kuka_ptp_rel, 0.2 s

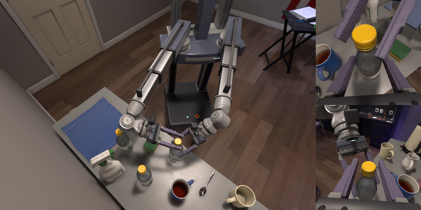R joints 27 164 164 71 -99 87, 765 -288 214, 28 90 -32, 95 -30 0, 46. L joints -24 151 172 42 -61 118, 764 -294 137, 21 -73 -65, -96 -27 0, 61. Torso joints 602. Camera 1027 -389 868, -58 3 -81, 8 100 -2

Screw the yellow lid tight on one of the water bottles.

R: PTP_REL {A1 -0.15, A2 3.1, A3 3.1, A4 -0.15, A5 -1.46, A6 -0.73}
L: GRIP(52.0)
